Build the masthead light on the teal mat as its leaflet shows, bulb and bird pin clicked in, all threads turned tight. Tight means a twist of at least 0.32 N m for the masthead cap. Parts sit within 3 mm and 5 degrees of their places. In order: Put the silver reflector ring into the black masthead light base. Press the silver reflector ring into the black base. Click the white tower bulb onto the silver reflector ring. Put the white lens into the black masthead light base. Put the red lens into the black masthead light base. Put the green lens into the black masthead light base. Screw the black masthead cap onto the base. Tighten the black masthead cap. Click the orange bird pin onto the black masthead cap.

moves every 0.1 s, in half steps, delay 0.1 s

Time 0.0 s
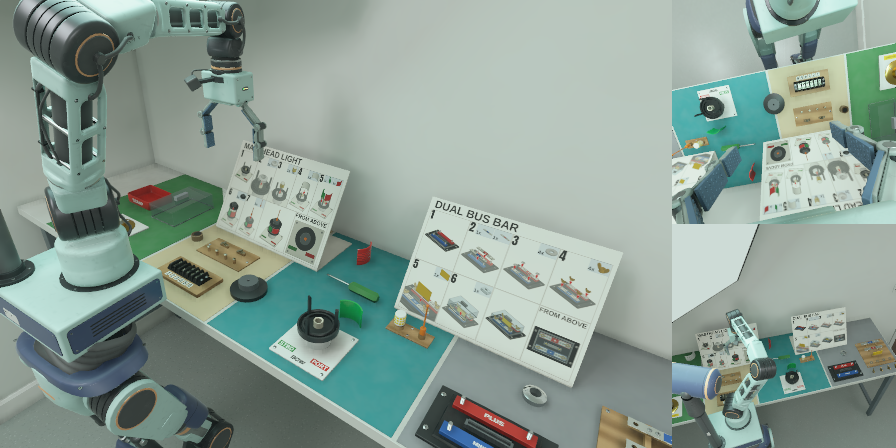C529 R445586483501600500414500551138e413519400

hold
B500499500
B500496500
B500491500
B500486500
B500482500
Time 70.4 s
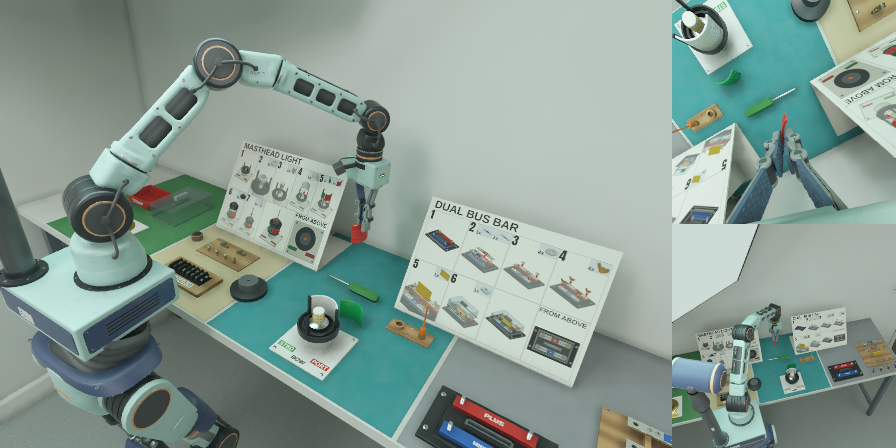C529 R524634487500600501435499576004e443535467

R467498397500516502500
R469498399500516502500
R469498401498516502500
R467496401498516500500
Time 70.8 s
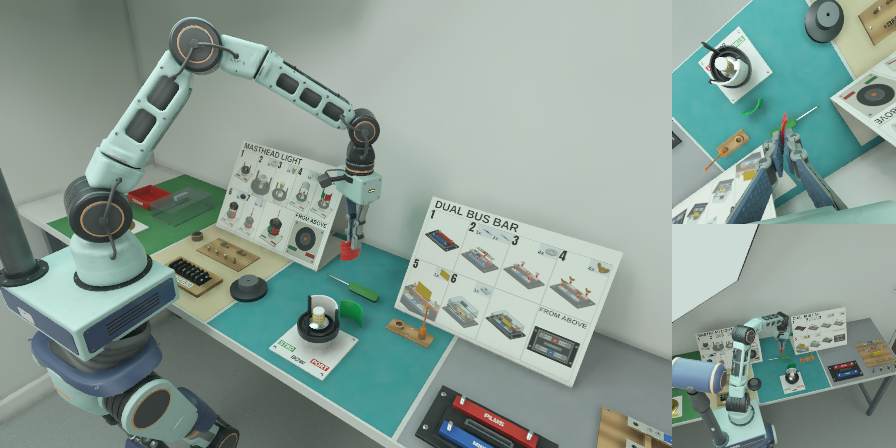C529 R517633465500600501445499584004e437526458

R469496401500516500500
R469498399500516502500
R469498399498516502500
R469498401498516500500
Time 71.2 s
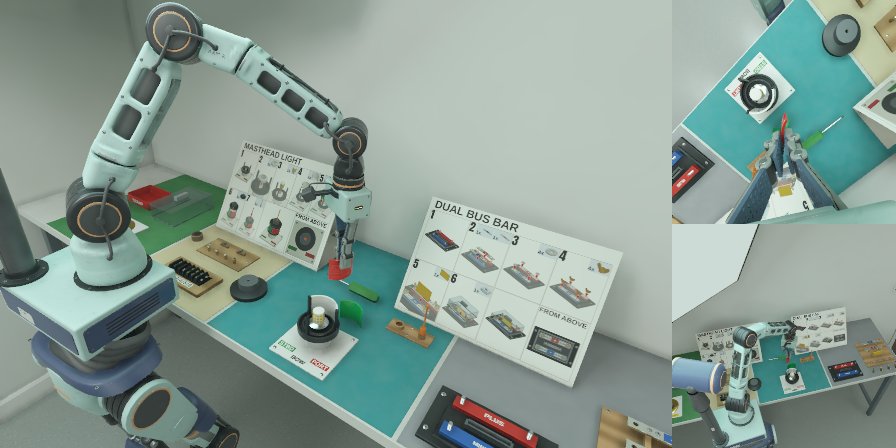C529 R510633443500600501456499590004e433521449

R471498406500514500500
R474500414500510502500
R480508438
R487516463498502500500
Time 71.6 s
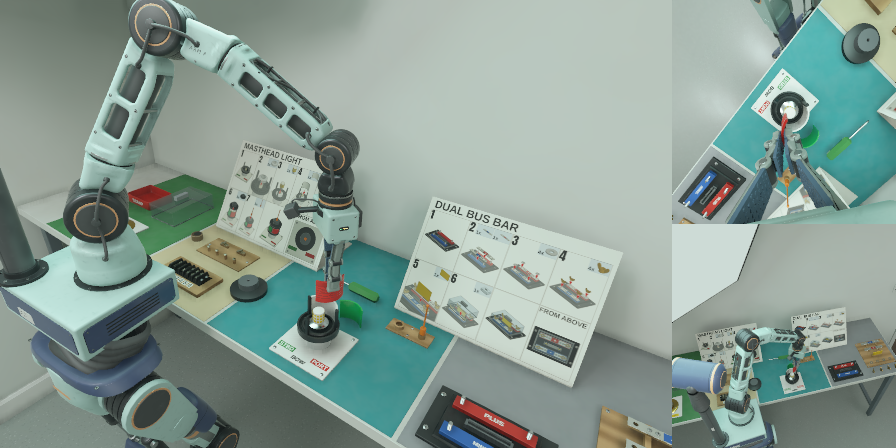C529 R504633422500600501465499594004e431519442

R495516484
R498510494
hold
hold
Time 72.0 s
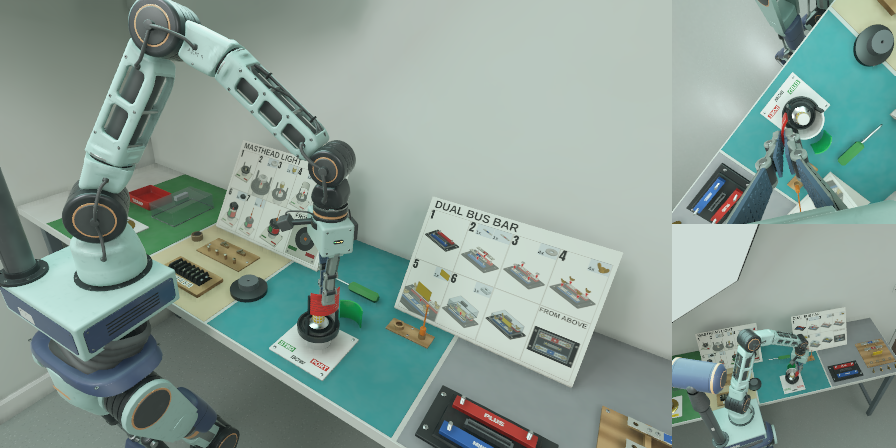C529 R503635417500600500466500594004e431519441

hold
hold
R498518502
R496536504
R496548506
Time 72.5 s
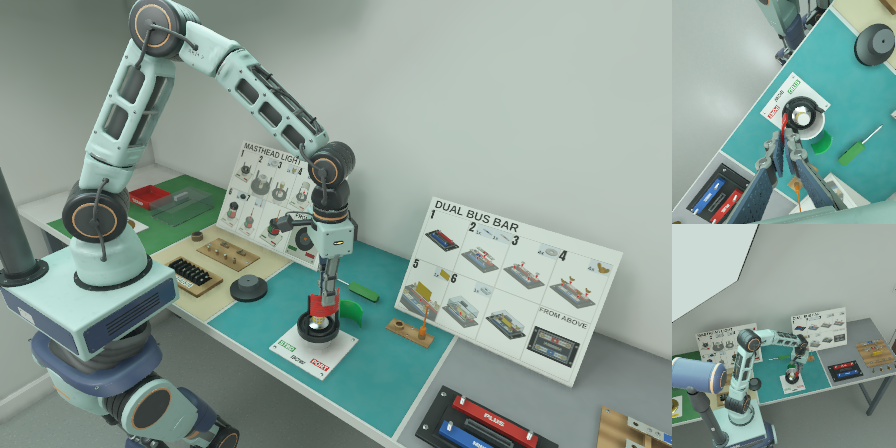C529 R502637417500600500466500594004e432519441

R498548506
R498544506
R500534504
R500526502
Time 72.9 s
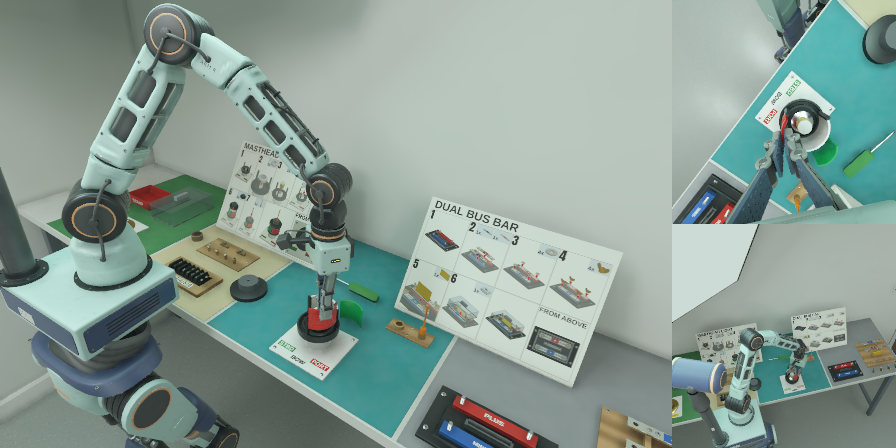C529 R502647418500600500466500594004e437522442

R500520502
R500518502
R500516502
hold
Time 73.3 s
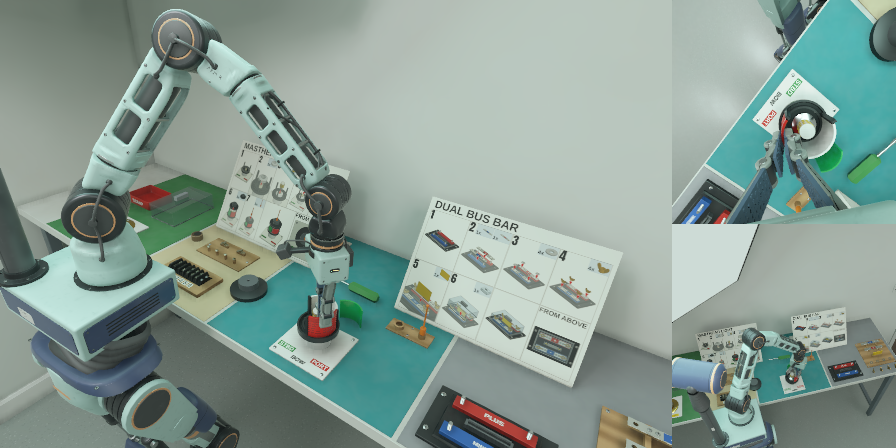C529 R502652418500600500466500594004e439524442

R500506504
hold
hold
R500506502500498502512
hold
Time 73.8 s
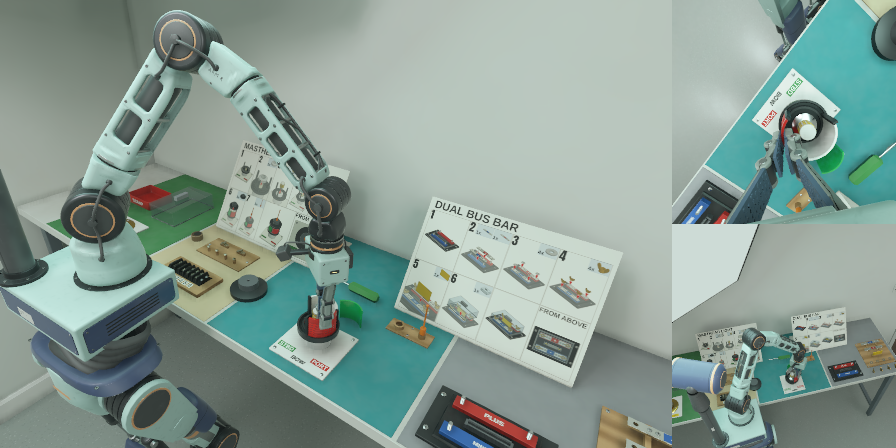C529 R502653418501600500466500594004e440524442

R500504502500500500500
hold
hold
hold
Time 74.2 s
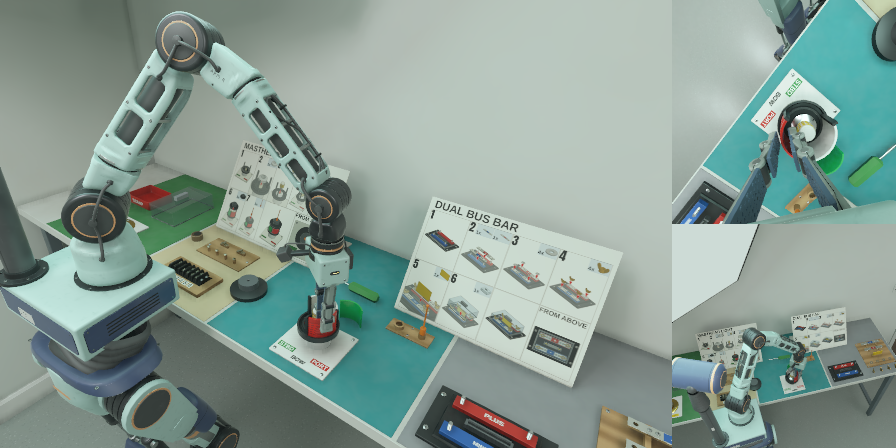C529 R502653419500600500465500594018e440524442

R500480500e489494507
R502460502500502500540
R507446511500512500540
R514444523500526500540
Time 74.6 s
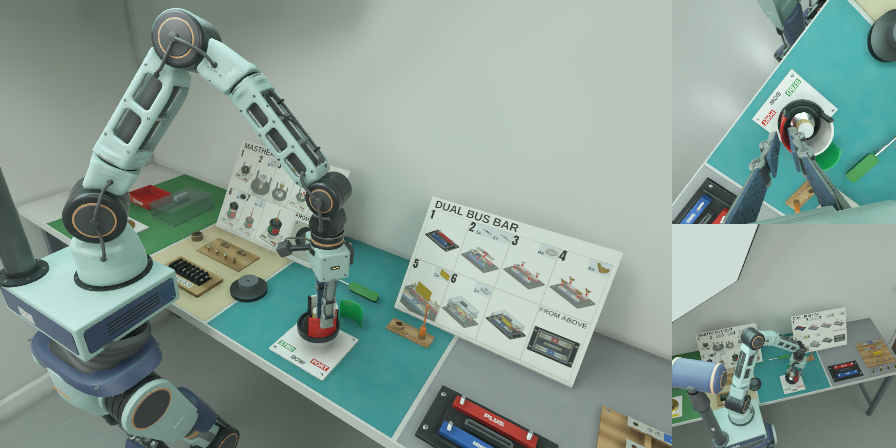C529 R502649419500600500466500594018e438523443

R527462544500544500536
R539486563500558502500
R545502571500564502500
R545510569500568500500
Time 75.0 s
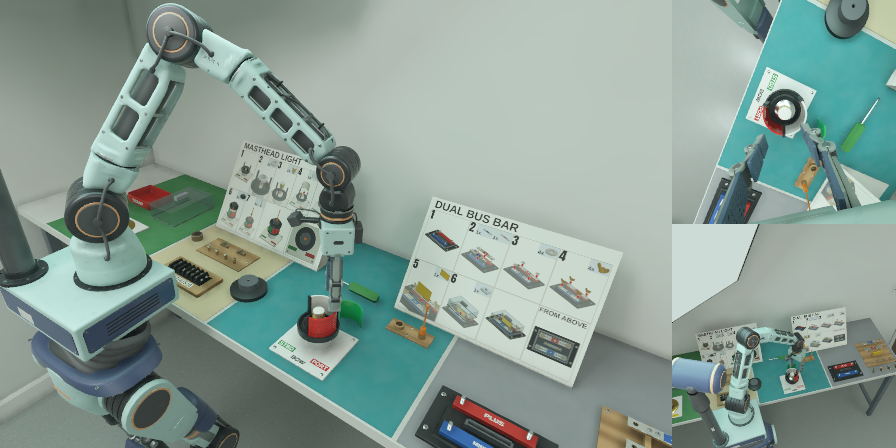C529 R507641427500600500496500600062e436523449

R539516563500568498500
R534524555500564498500
R529540546500548500500
R523554538500532500500
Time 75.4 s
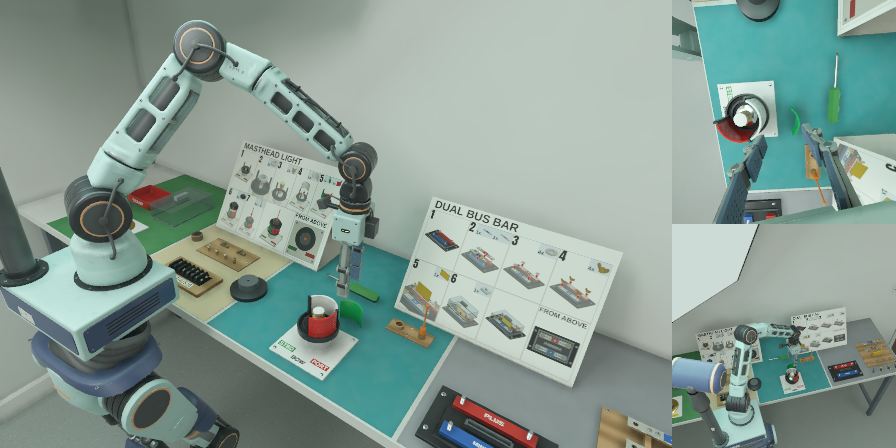C529 R516644442500600500544501590061e441530459

R514554523500516498500
R505544508
R500526500
R500512500
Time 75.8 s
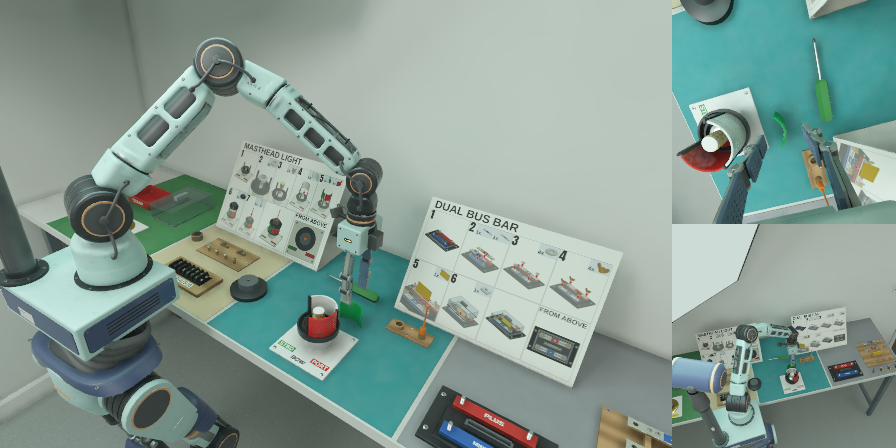C529 R519655447500600499557501582061e447537464

R500504500
hold
hold
R500512500
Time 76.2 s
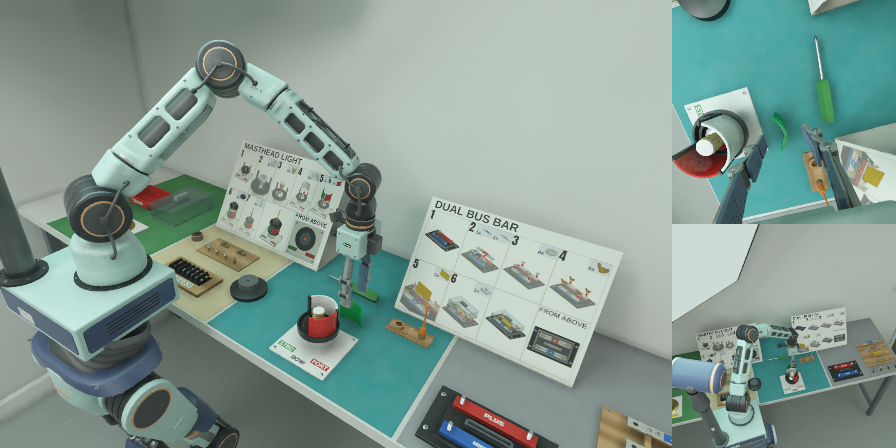C529 R519657447500600500557500582061e447538464

R500522500
R500528500
R500528500
R500524502
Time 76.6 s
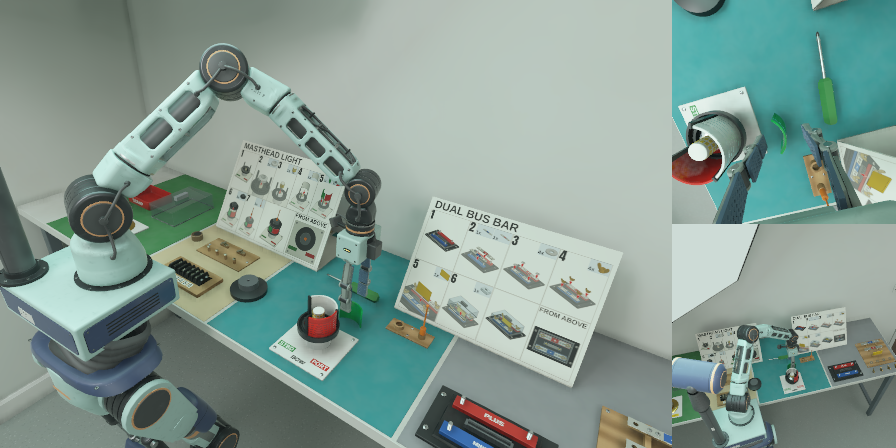C529 R519661447500600499557500582061e449540464

R500520502
R498512500
R498506498
hold
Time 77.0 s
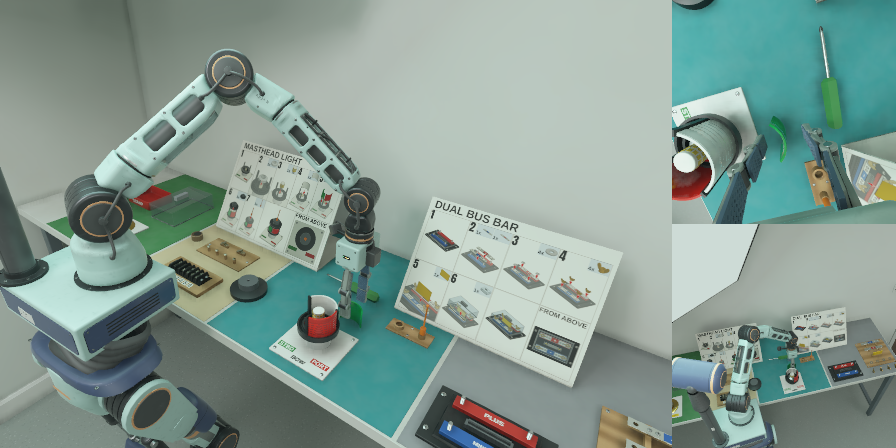C529 R519665447500600500557500582061e451542465

hold
hold
R502500500500502500460
R502500500500502500460
R500500500500500500460
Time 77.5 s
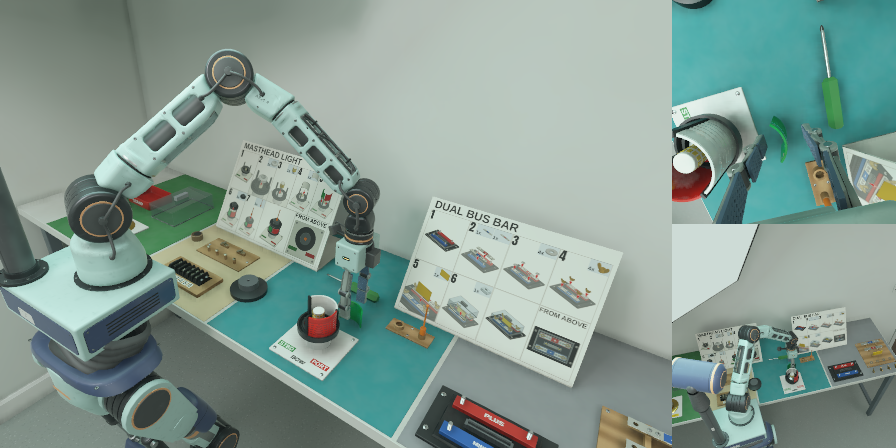C529 R519665447500600500557500582061e451542465

R500498500500500500460
R500500500500500500460
R500500500500500500469
hold
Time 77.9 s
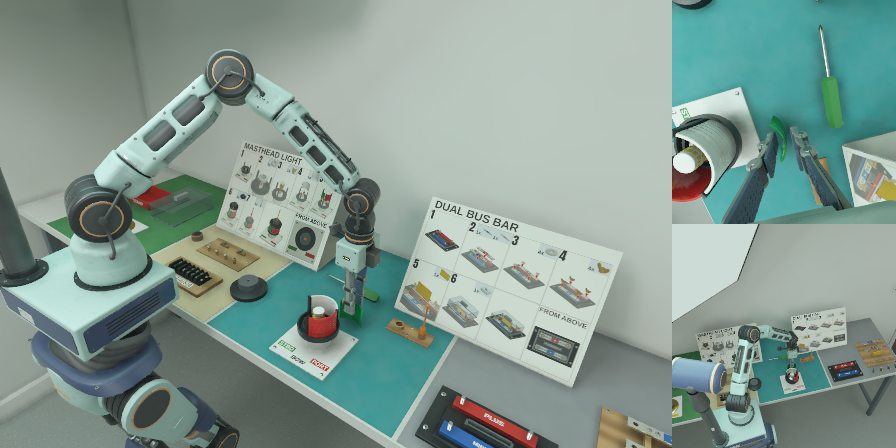C529 R519665447500600500558500582016e451542465

hold
hold
hold
hold
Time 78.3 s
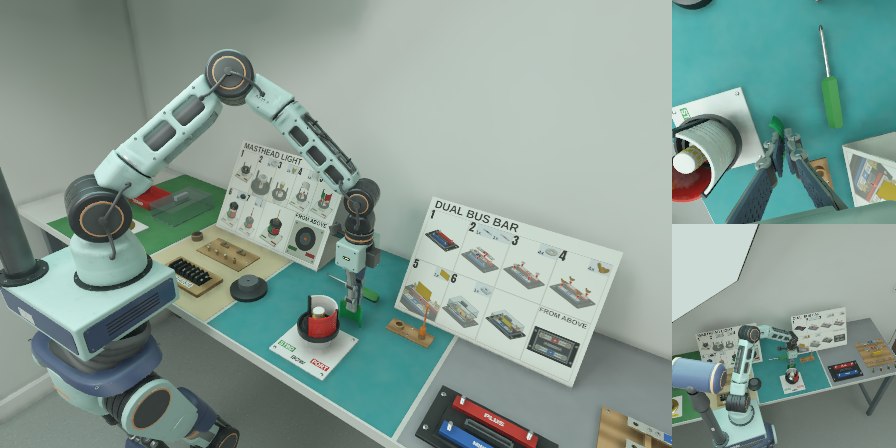C529 R519665447500600500558500582004e451542465

hold
R500480500
R500458500
R498430500e472470500
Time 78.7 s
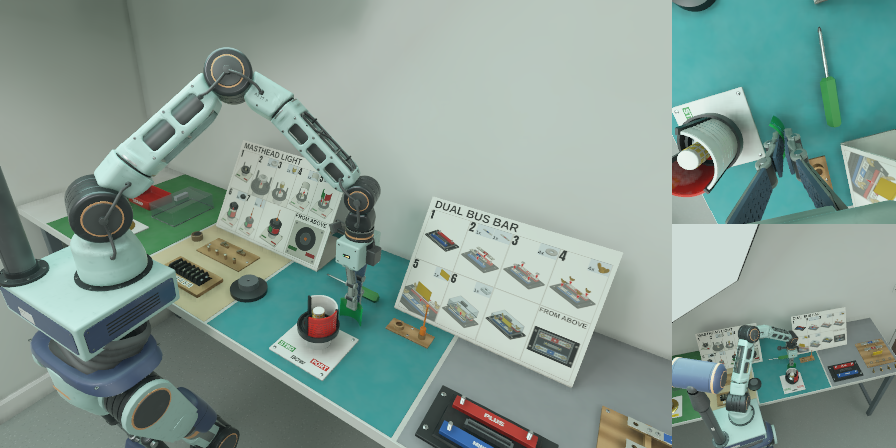C529 R519662447500600500557500582004e450541465

R494410498e462462497
R483400491e453454487
R473406484500494502500e449452478
R473434482500472502500e462462475
